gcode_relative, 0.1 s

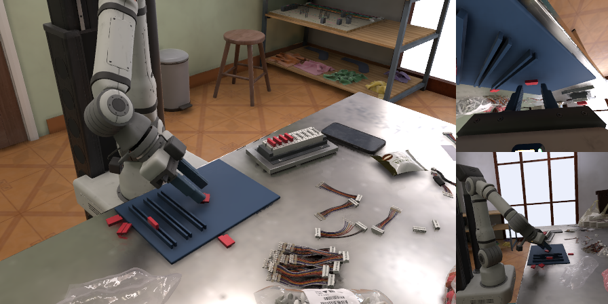R 382 -91 781, 54 45 -71, -65 76 0, 37. Camera 871 -530 1271, -58 62 -52, 72 69 1

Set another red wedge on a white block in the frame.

G91 G1 X0.2 Y-0.2 Z-0.6
